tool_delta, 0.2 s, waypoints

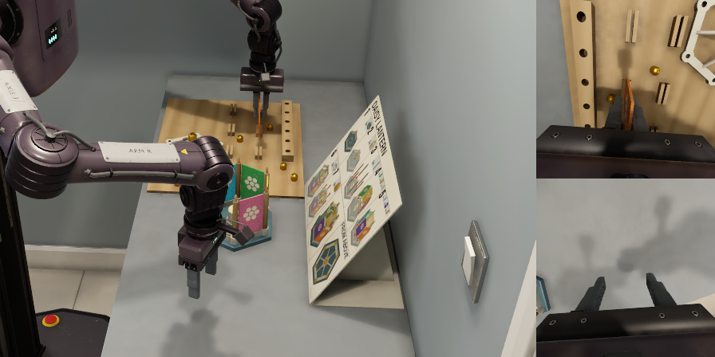R -81 1028 1148, -1 100 0, -37 0 -93, 64. L 25 1050 1843, -1 100 0, -100 -1 1, 11. Base. Camera 1123, 2 57 82, 100 -4 0

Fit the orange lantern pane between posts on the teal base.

L500500495501500499489 B500500500
